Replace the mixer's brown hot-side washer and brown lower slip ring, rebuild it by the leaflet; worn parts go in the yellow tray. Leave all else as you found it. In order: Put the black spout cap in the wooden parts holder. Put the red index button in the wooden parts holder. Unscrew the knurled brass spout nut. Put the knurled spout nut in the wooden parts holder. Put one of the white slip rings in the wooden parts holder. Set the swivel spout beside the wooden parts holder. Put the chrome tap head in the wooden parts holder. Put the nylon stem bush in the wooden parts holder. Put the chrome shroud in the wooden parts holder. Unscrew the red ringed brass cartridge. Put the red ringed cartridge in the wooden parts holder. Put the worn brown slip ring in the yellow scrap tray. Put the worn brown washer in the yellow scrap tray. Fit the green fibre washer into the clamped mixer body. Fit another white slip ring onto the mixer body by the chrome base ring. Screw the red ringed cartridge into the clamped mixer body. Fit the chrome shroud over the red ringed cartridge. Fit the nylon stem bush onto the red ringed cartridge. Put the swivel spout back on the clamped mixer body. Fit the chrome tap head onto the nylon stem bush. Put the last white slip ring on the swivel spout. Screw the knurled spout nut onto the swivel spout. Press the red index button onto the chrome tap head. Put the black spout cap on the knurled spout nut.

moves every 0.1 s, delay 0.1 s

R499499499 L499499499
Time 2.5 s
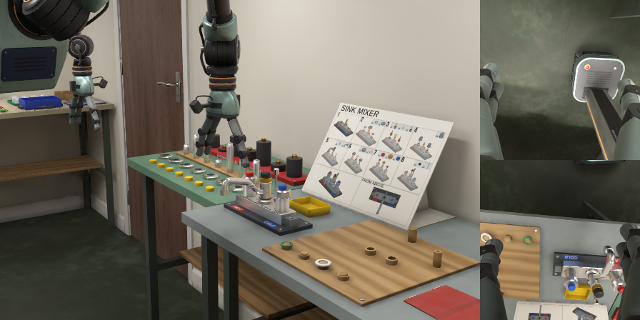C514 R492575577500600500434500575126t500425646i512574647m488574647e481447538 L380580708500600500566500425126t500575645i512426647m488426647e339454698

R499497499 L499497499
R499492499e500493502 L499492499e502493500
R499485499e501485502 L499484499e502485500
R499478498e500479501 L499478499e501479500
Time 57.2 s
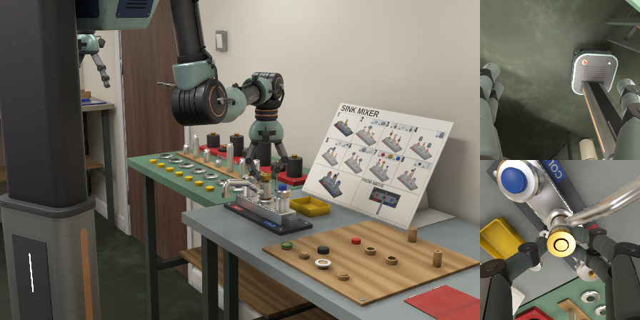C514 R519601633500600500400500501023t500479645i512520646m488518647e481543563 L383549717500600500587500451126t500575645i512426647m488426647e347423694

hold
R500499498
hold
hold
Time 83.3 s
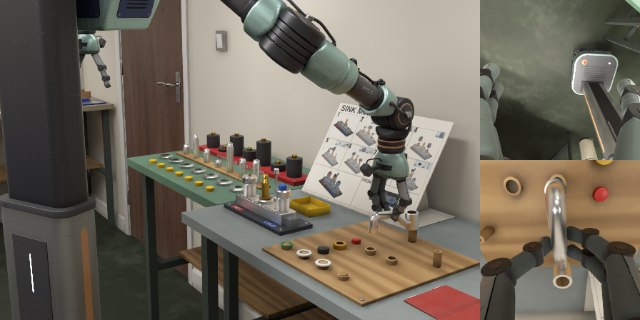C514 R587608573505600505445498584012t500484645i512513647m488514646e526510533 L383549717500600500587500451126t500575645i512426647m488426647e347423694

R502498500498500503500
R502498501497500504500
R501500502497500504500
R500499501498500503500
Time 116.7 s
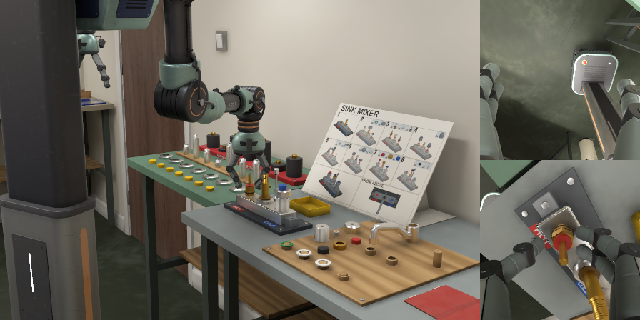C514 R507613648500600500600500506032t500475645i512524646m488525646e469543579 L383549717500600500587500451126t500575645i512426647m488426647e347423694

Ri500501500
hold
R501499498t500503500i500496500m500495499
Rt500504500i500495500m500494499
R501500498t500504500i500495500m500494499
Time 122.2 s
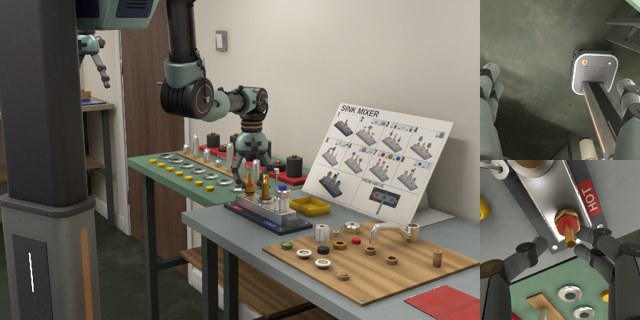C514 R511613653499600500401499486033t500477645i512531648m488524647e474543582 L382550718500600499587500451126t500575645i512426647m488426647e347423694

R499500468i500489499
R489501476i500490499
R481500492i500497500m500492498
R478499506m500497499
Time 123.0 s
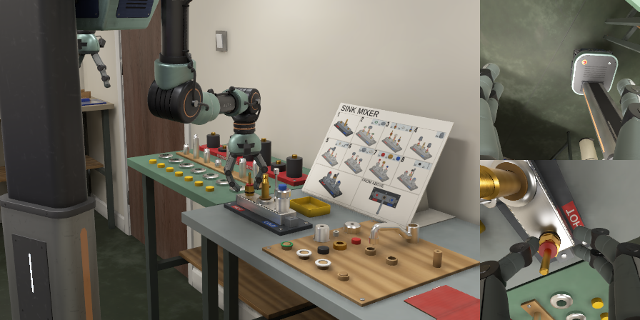C514 R505613650500600500401500486037t500469646i512523647m488523647e467543582 L383549716500600500587500451126t500575645i512426647m488426647e348423694

R520499507t500506499
R522498493t500501500
R517499478
R510499468i500495499
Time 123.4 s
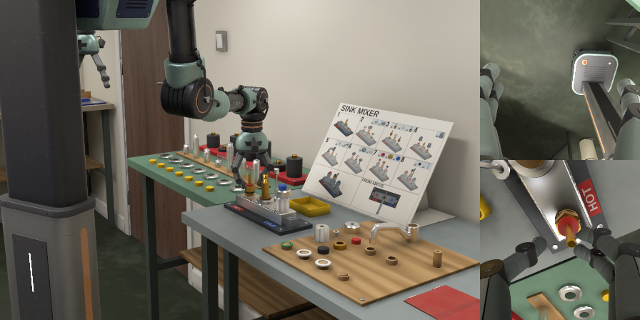C514 R511612653499600500401499486034t500476645i512531648m488523646e474543581 L382550717500600500587500451126t500575645i512426647m488426647e347423694

R499500469i500489498
R489501476i500490498
R481500491i500498500m500492499
R478499506m500497499
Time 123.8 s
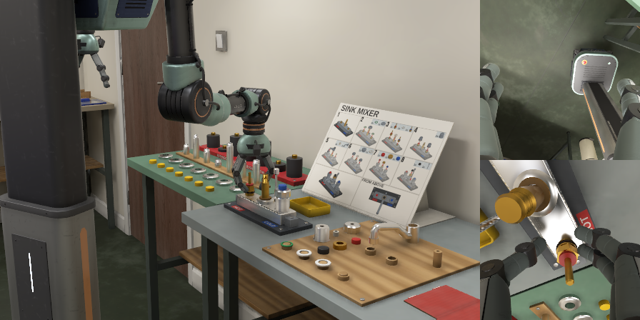C514 R509613642500600500401500485030t500476645i512522646m488525647e469544573 L383549717500600500587500451126t500575645i512426647m488426647e347423694

R483499519m500499500
R492499525i500501500
R502499528m500501500
R511500520t500509498
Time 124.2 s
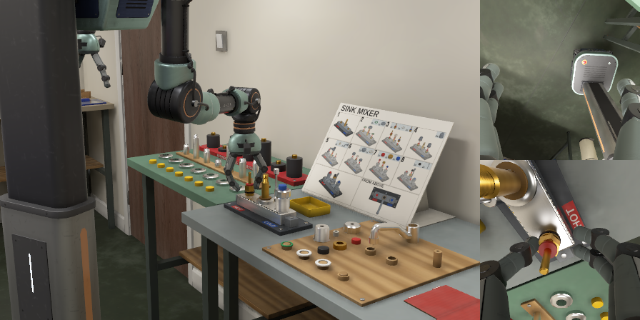C514 R505612650500600500401500486037t500469647i512523647m488523647e467543582 L383549717500600500587500451126t500575645i512426647m488426647e348423694

R519499507t500506499
R522498494t500501500
R517499478
R511499467
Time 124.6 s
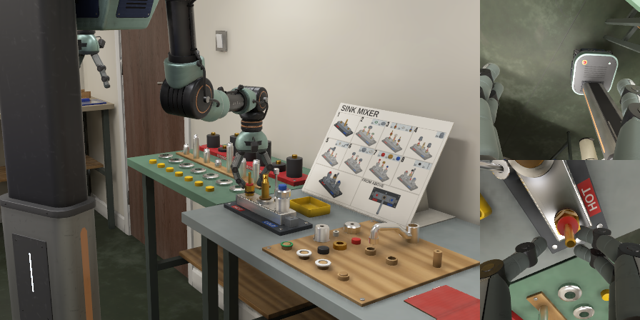C514 R511612653499600500401500486034t500476645i512531648m488524646e474543582 L382550717500600500587500451126t500575645i512426647m488426647e347423694

R499500468i500489498
R489500476i500491498m500494499
R481500492i500498500m500492499
R478500505
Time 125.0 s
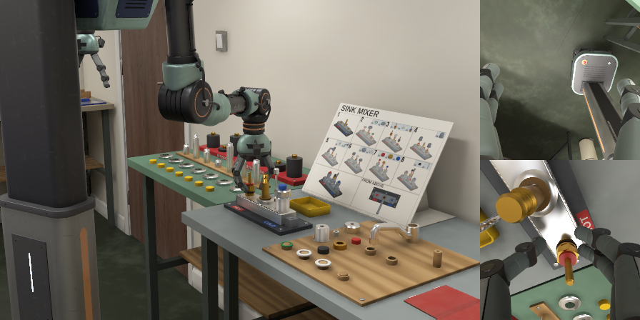C514 R509612642500600500401500485030t500476645i512522646m488525647e469544574 L383549717500600500587500451126t500575645i512426647m488426647e347423694

R483499518m500499500
R491499526i500501500
R502499528m500501500
R511500520t500509498
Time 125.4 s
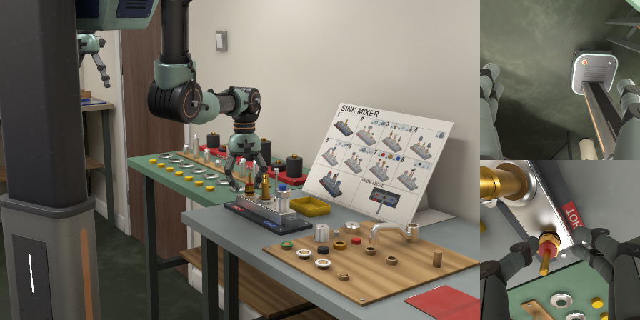C514 R504612650500600500401500486037t500469647i512523647m488523646e467543582 L383549716500600500587500451126t500575645i512426647m488426647e348423694

R520498507
R522498494t500501500
R517499478
R510499467
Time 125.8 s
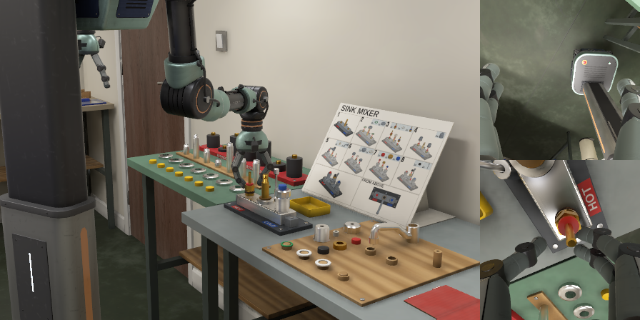C514 R511612653499600501401500486034t500476645i512531648m488523647e474543581 L382550717500600500587500451126t500575645i512426647m488426647e347423694

R499500469i500489498
R489501476i500490498m500495499
R482500492i500497500m500492499
R478499505i500500501m500496500
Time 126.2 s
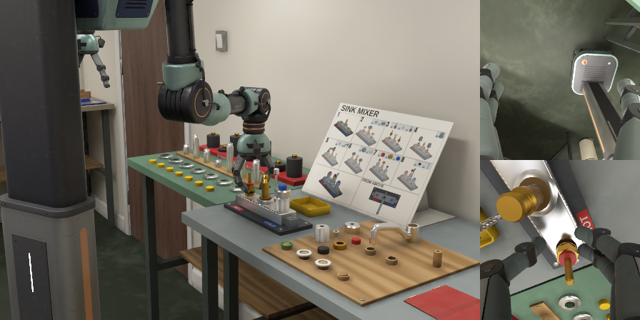C514 R509612642500600500401500485031t500476646i512522646m488525647e469544573 L383549717500600500587500451126t500575645i512426647m488426647e347423694

R483499519i500502501m500499500
R491499526
R502499528
R511500520t500509498
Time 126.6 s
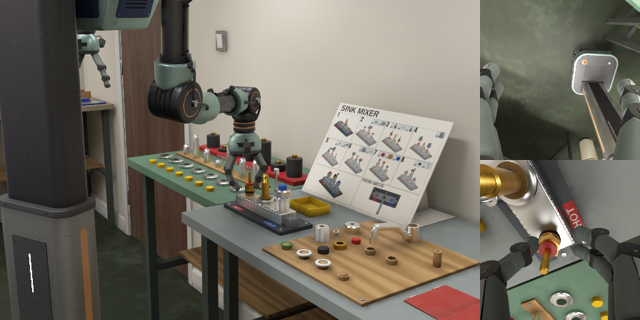C514 R504612650500600500401500486037t500469647i512523647m488523647e467543582 L383549717500600500587500451126t500575645i512426647m488426647e348423694

R520499507
R522498493t500501500
R517499478
R510499468i500496499
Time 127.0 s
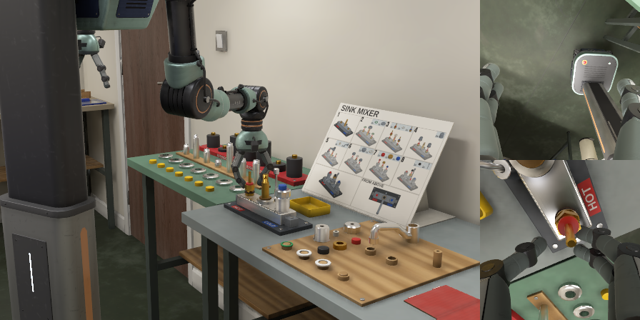C514 R511612653499600500401500486034t500476645i512531648m488523647e474543581 L382550717500600500587500451126t500575645i512426647m488426647e347423694

R498500473i500489498
R489501485i500491498
R489500502i500497499m500492498
R494499512i500501500m500496499
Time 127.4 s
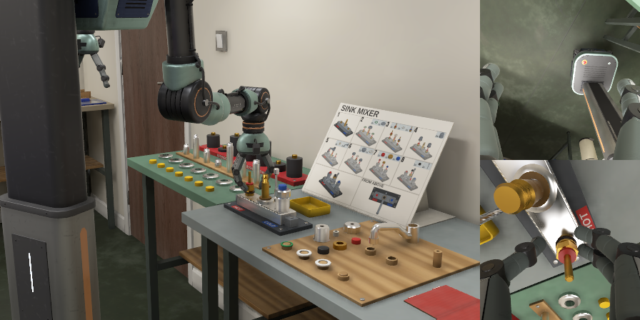C514 R509612645500600500401500485031t500476646i512522646m488525647e470543576 L383549717500600500587500451126t500575645i512426647m488426647e347423694

R498499510m500499500
Rm500501500
hold
hold
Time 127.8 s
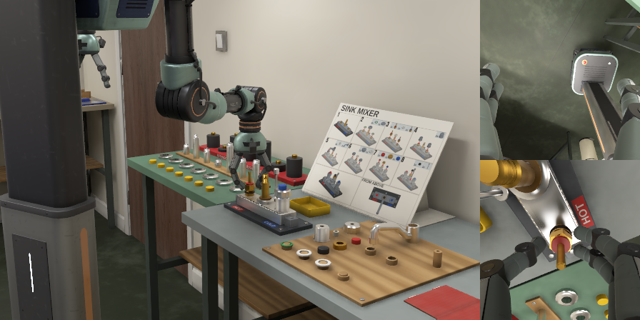C514 R508612649500600500401500485031t500475646i512523646m488523646e470543579 L383550717500600500587500451126t500575645i512426647m488426647e347423694

hold
hold
R501500499
R501500499
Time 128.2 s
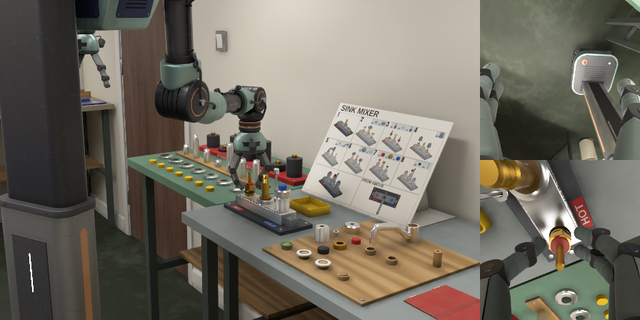C514 R508612648500600500401500485031t500475646i512524647m488524646e470543579 L383549717500600500587500451126t500575645i512426647m488426647e347423694

hold
hold
hold
R500499498500523500500
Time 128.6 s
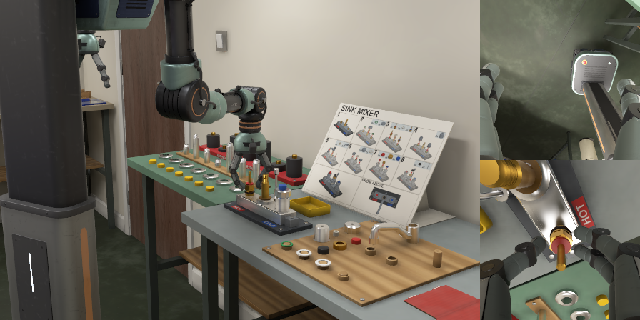C514 R508612648500600500401500485031t500475646i512524647m488524646e470543579 L383549717500600500587500451126t500575645i512426647m488426647e347423694

R500500498500545500500
R500500498500555500500
R500500498500555500500
R500499499500556500500
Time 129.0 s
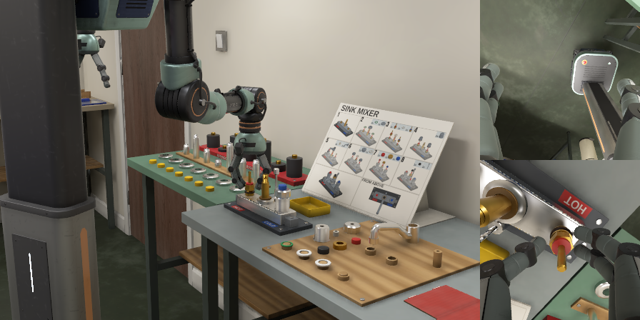C514 R508612648500600500416500555031t500475646i512524647m488524646e470543579 L383549717500600500587500451126t500575645i512426647m488426647e347423694

R500499499500556500500
R500500499500557500500
R499500498500556500500
R499499498501555500500
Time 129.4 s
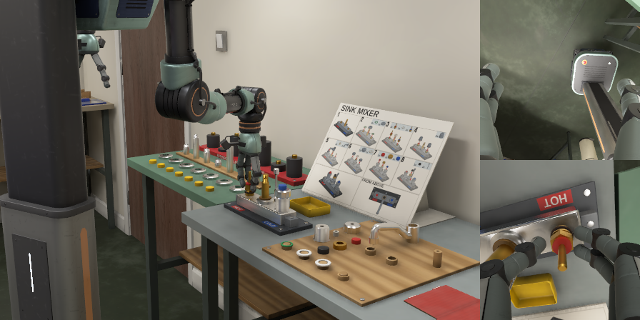C514 R508612648500600500483500598031t500475646i512524647m488524646e470543579 L383549717500600500587500451126t500575645i512426647m488426647e347423694

R499499499501555500500
R500500499500556500500
R500500499500555500500
R500500499500556500500
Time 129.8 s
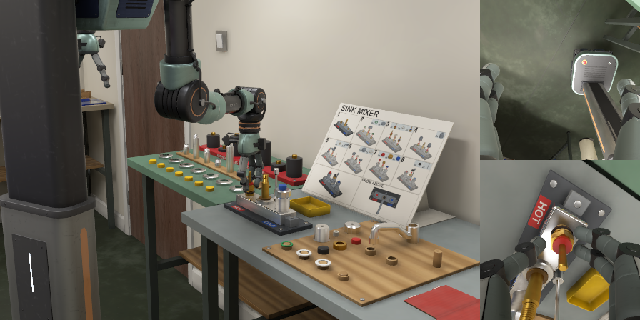C514 R508612648500600500559500580031t500475646i512524647m488524646e470543578 L383549717500600500587500451126t500575645i512426647m488426647e347423694

R500499499500556500500
R500499500500556500500
R500499500500556500500
R500500499500555500500
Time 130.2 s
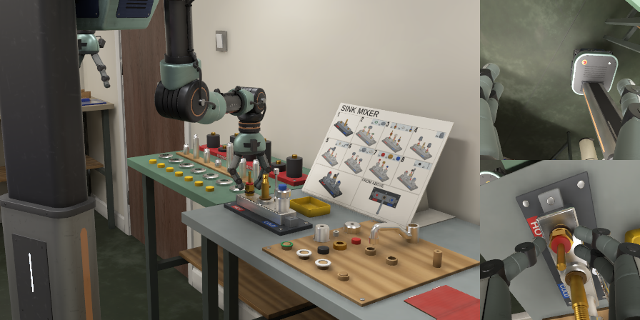C514 R508612648500600500599500512031t500475646i512524647m488524646e470543579 L383549717500600500587500451126t500575645i512426647m488426647e347423694

R500500499500556500500
R500500499500555499500
R501499500500556499500
R501499499501556500500
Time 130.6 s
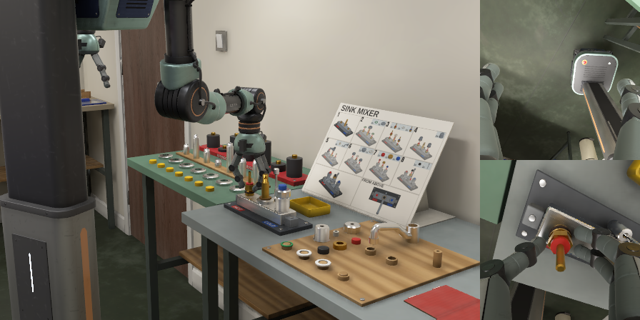C514 R508613648500600500577500436031t500475646i512524647m488524646e470543579 L383549717500600500587500451126t500575645i512426647m488426647e347423694

R501499499501552500500
R500500499500533500500
hold
hold
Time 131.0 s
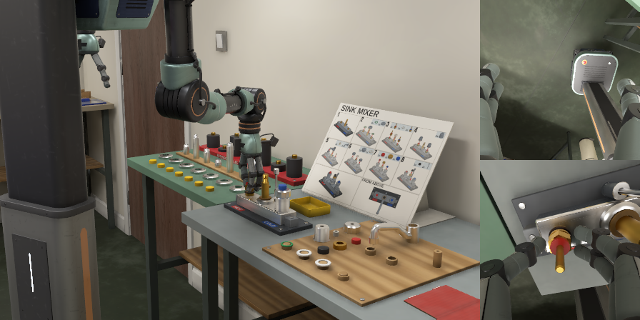C514 R508613648500600500536500407031t500475646i512524647m488524646e470543579 L383549717500600500587500451126t500575645i512426647m488426647e347423694

hold
R500499499500499500500t500506500i500495500m500496500
R500499499500498500500
R500499498500497500500t500506500i500495500m500496500
R501499498500497500500t500506500i500495500m500496500
